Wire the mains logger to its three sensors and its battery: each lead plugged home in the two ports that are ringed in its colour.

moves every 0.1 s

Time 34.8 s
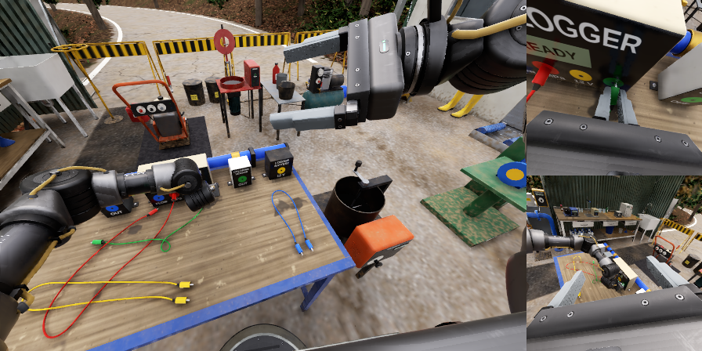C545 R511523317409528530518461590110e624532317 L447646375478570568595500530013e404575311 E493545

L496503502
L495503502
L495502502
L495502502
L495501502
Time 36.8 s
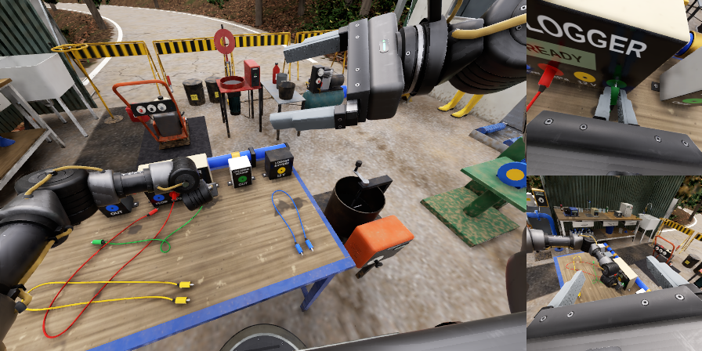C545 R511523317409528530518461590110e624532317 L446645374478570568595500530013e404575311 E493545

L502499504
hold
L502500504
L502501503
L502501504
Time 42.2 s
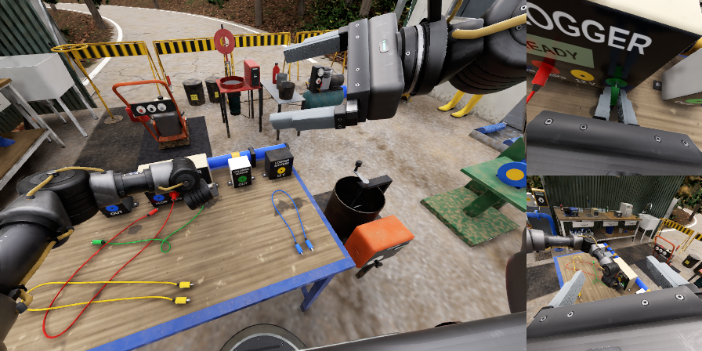C545 R511523317409528530518461590110e624532317 L446648375479572566595500530013e404575311 E493545

L499502503
hold
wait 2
L498503502
L497503502
L497502502
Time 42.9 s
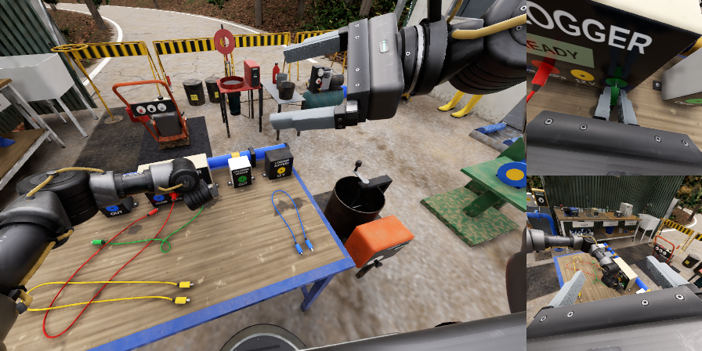C545 R511523317409528530518461590110e624532317 L446648375479572566595500530013e403575311 E493545

L496501502
hold
hold
L496500503
L497499503
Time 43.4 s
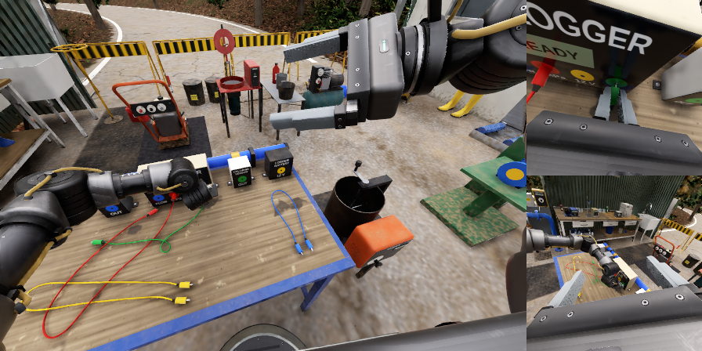C545 R511523317409528530518461590110e624532317 L446648375480572566595499530013e403575310 E493545

L497498503
hold
L498498503
L499498503
hold
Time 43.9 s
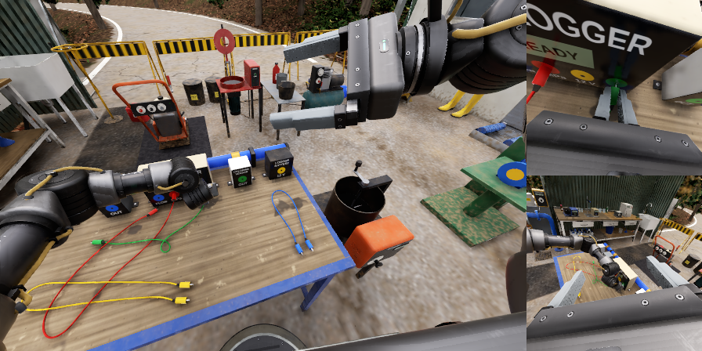C545 R511523317409528530518461590110e624532317 L446647375480573565595500530013e403575311 E493545

L500497504
L500498504
L501499504
hold
L501500504
L502501504
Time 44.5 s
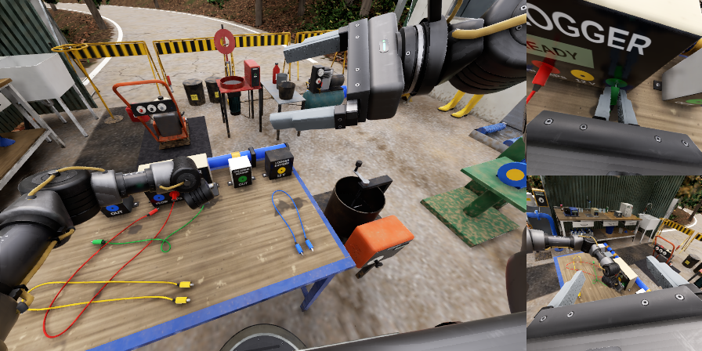C545 R511523317409528530518461590110e624532317 L446648375479573565595500531013e404575311 E493545

hold
L501502503
L501503503
L501504503
hold
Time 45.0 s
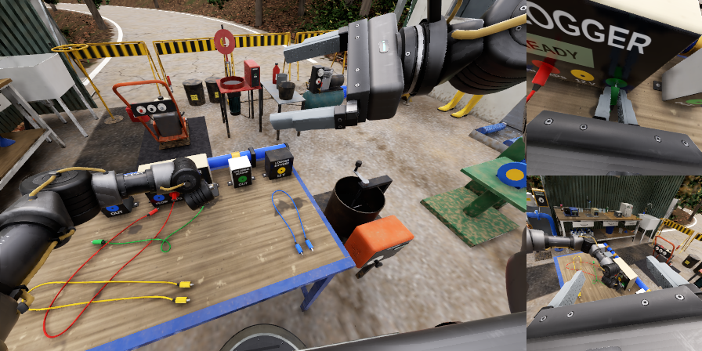C545 R511523317409528530518461590110e624532318 L446648375478572566595500531013e404576311 E493545

L500505503
L499505502
L498505502
hold
L497505502
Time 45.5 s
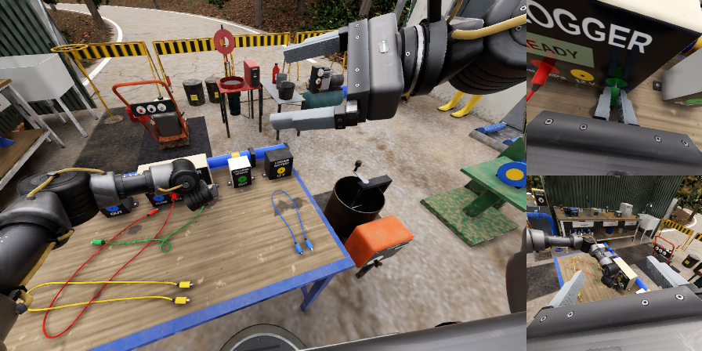C545 R511523317409528530518461590110e624532318 L446648375479571567595500531013e403576311 E493545

L496504501
L495503501
hold
L494502502
L494501502
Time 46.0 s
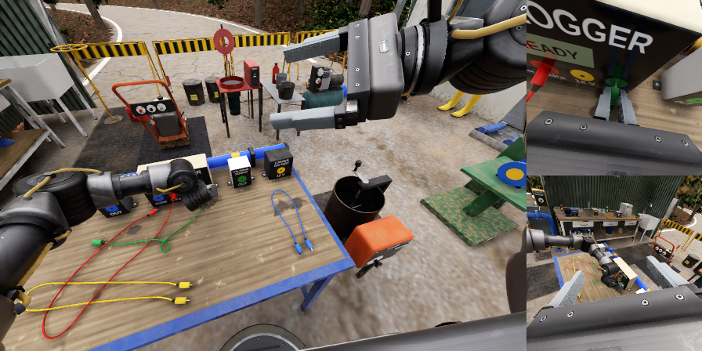C545 R511523317409528530518461590110e624532317 L445648375480572567596499530013e402575310 E493545

L493500501
L493499502
L493498502
L493497502
L494496502
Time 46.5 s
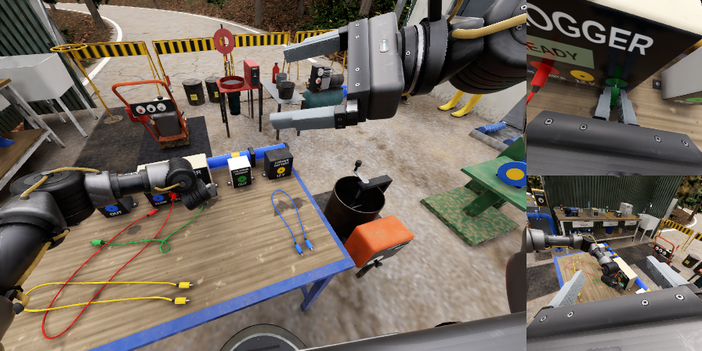C545 R511523317409528530518461590110e624532317 L445648375481573566596499529013e401575310 E493545

L495496503502498501500
L496497504502498500500
L498498504503498499500
hold
L496498503503499499500
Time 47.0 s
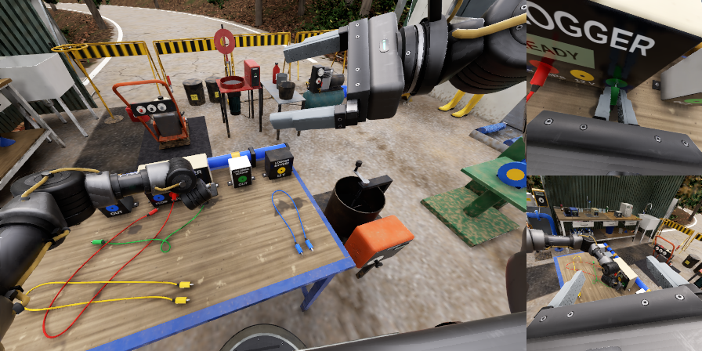C545 R511523317409528530518461590110e624532317 L446648375481573566595497530013e402575310 E493545

L496499503502499499500
L497500503502499499500
hold
L498500504501499499500
hold
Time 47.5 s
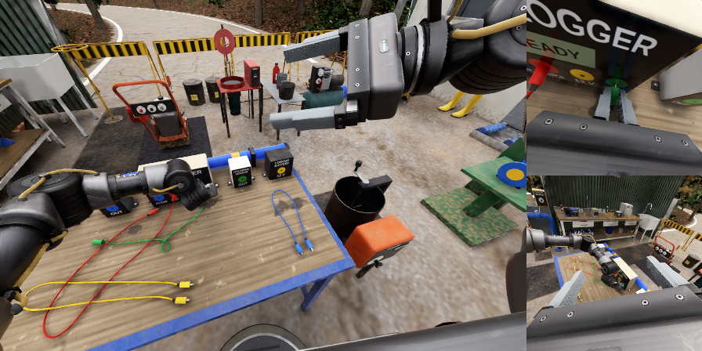C545 R511523317409528530518461590110e624532317 L446648375483572567595495530013e400575309 E493545

L499501504
hold
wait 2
L501501497
L502501493501500500500
L504500489
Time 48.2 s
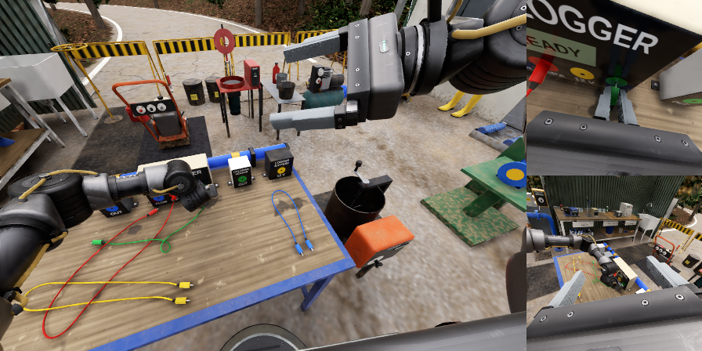C545 R511523317409528530518461590110e624532317 L446648374483572567595495530013e401576309 E493545

L504500488
L503499490
L502500493
hold
L500501498
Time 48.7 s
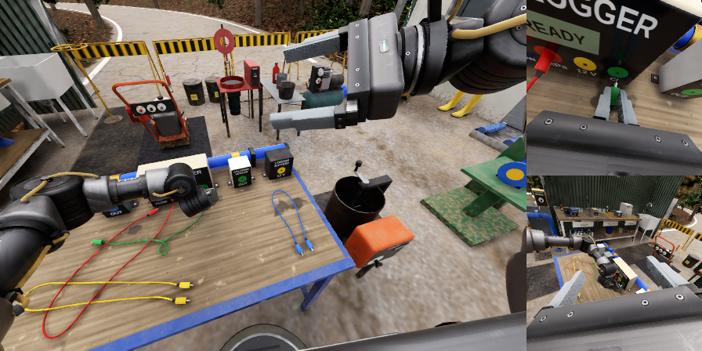C545 R511523317409528530518461590110e624532317 L448648370483572567595495530013e401577309 E493545

L500500499
hold
hold
hold
L500499501495500500500
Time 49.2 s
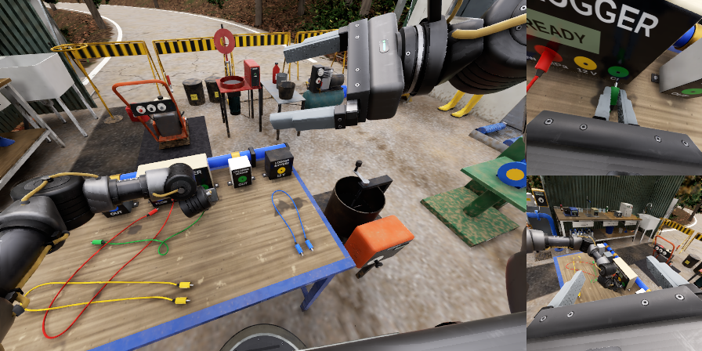C545 R511523317409528530518461590110e624532317 L448648370483572567595495530013e401577309 E493545

L500498501490500499500
L500496502486500499500
L499496502486500499500
L499496502487501499500e507485507
L499497500489501499500e506485506
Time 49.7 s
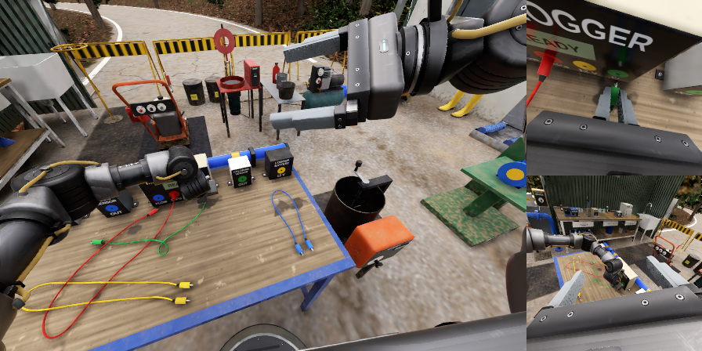C545 R511523317409528530518461590110e624532317 L447646371484585551595500530013e404572311 E493545

hold
hold
L500500500
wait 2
L499500502
L498500505
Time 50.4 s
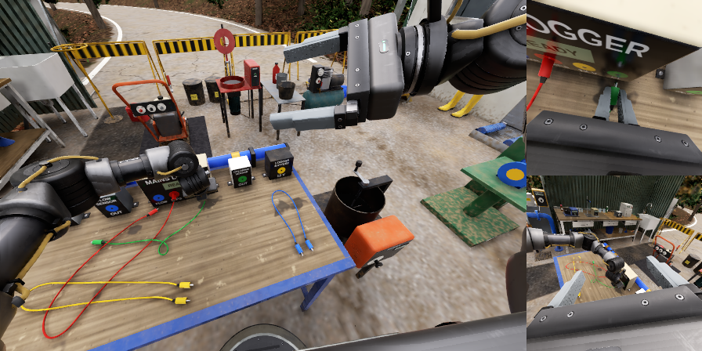C545 R511523317409528530518461590110e624532317 L447646371485586548595500530013e405570312 E493545

L497499507
L498499509
L497499509
L497500509
L497500508
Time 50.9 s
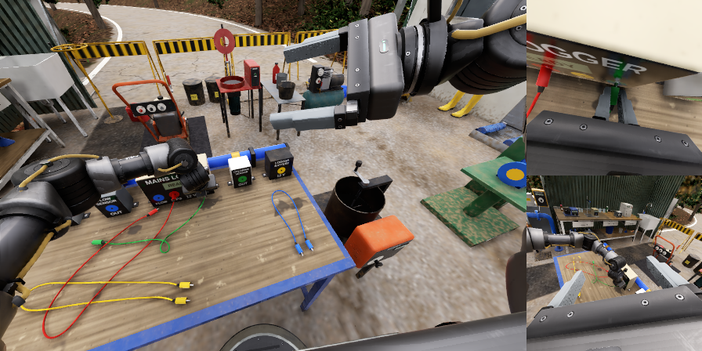C545 R511523317409528530518461590110e624532317 L446646375485587547596500530013e405570313 E493545

L497499510
L497499510
L497499511
hold
hold
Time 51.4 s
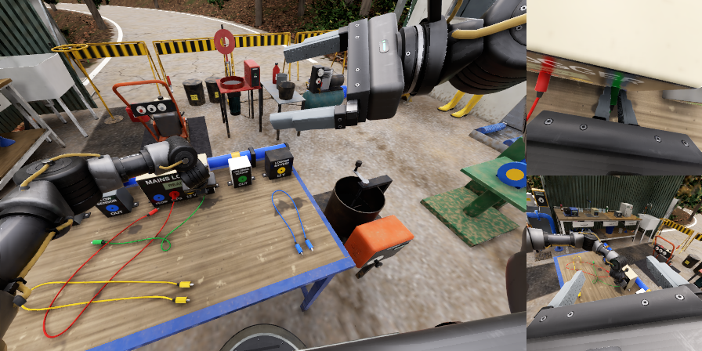C545 R511523317409528530518461590110e624532317 L445646377485587546596501530013e406570313 E493545

L498499507
hold
hold
L499499504
L500499501
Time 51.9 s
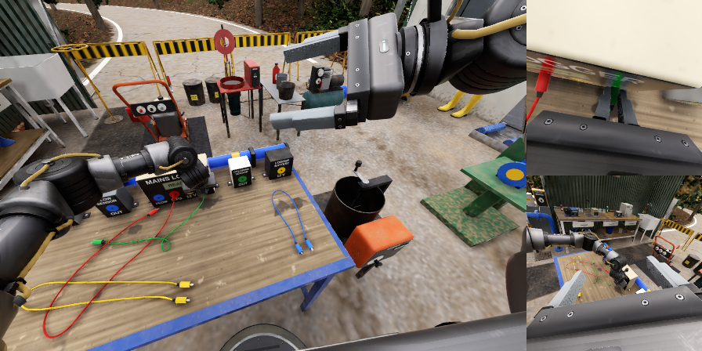C545 R511523317409528530518461590110e624532317 L445646377485587547595501530013e406570313 E493545

L501499499
L501499498
hold
L501499498500500499500
hold
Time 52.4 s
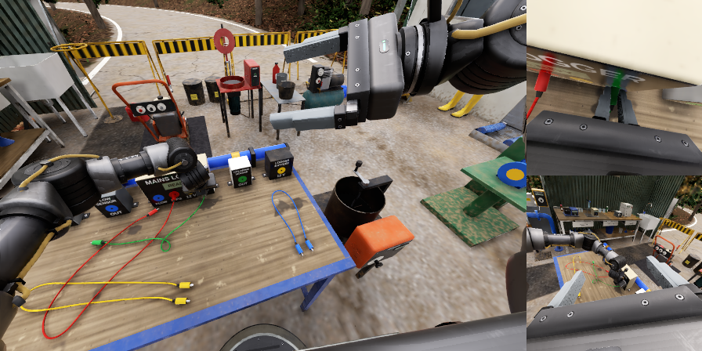C545 R511523317409528530518461590110e624532317 L445646376485587548595500530013e405570312 E493545

hold
L500499499500500500500
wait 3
L500500500
hold
hold
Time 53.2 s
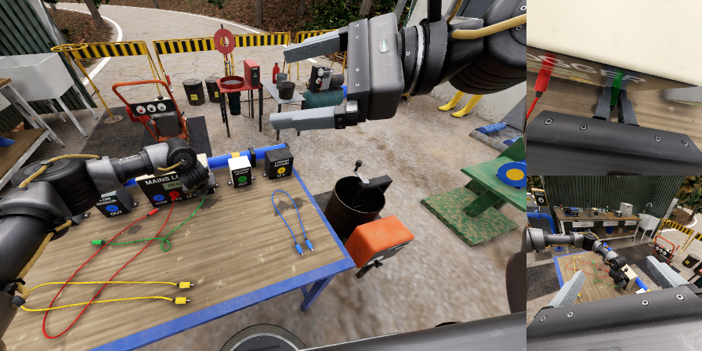C545 R511523317409528530518461590110e624532317 L445646376485587548595500530013e405570313 E493545

hold
L500500499500500500520
hold
hold
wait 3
L498490493
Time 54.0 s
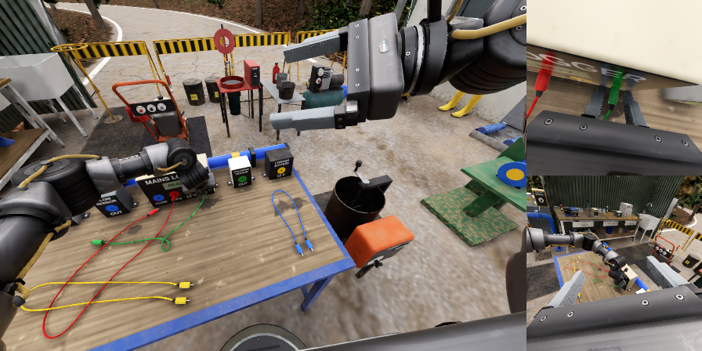C545 R511523317409528530518461590110e624532317 L445646376485587548595500530033e405570312 E493545

L495480484500501500500e488482498
L485473475502506501500e470473491
L473476470504512501500
L463483470505517501500
L459489472505519501500e432503453
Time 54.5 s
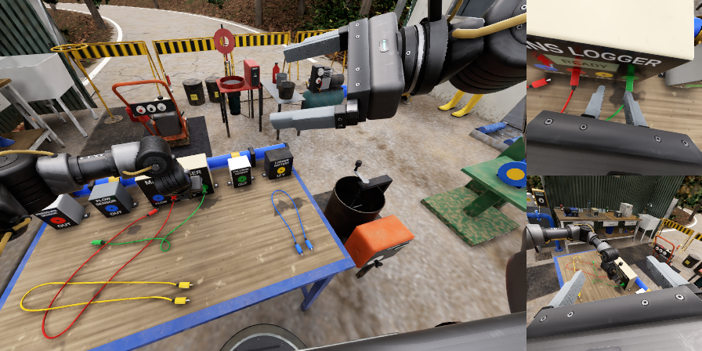C545 R511523317409528530518461590110e624532317 L436636365491584553599500517033e388562305 E493545

L459495476506519501500
L460498478506519500500
L462500480506519499500
L461501480506519499500
L461503481507519499500
